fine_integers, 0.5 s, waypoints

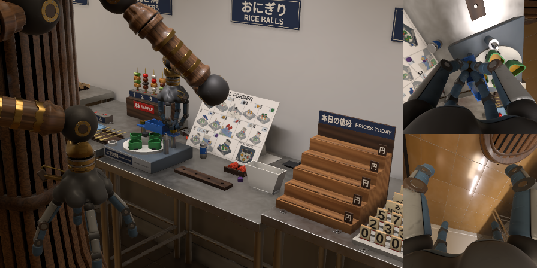R 300 -445 240, 0 0 -100, 77 64 0, 195, tips 0 -110 179, 109 0 179, 0 109 179, -109 0 179. L 120 648 162, -1 1 -100, -2 -100 -1, 13, tips 0 17 179, 18 0 179, 0 -16 179, -16 0 179. Base. Camera 876 -1433 883, -27 90 -33, 96 29 1
30044,-44518,24001,-13330,-28415,41,19540,0,-10964,17891,10940,2,17898,0,10942,17897,-10941,2,17898,11954,64817,16190,-31329,306,134,1319,0,1660,17874,1759,-21,17896,-38,-1619,17863,-1619,-23,17861,0,0,0

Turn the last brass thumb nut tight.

30019,-44417,24058,-13330,-28419,40,19540,0,-10955,17894,10935,2,17900,0,10935,17900,-10935,2,17900,11954,64817,15390,-26341,17106,31,1844,0,1693,17871,1462,17,17753,56,-2134,18166,-2120,-317,18163,-11,38,8
